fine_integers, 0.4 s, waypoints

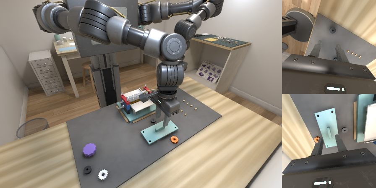R 608 25 96, 0 -1 -100, -100 0 0, 40. L 373 303 92, 0 0 -100, 96 28 0, 46. Base. Camera 880 -238 497, -69 41 -59, 50 87 1
60825,2535,9582,22149,-22211,43,4023,37263,30270,9191,-18820,-25124,35,4622,0,0,0

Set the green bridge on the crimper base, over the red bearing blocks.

60834,2516,9584,22147,-22211,42,4023,36795,33822,7963,-14505,-27819,39,4622,-1,0,3
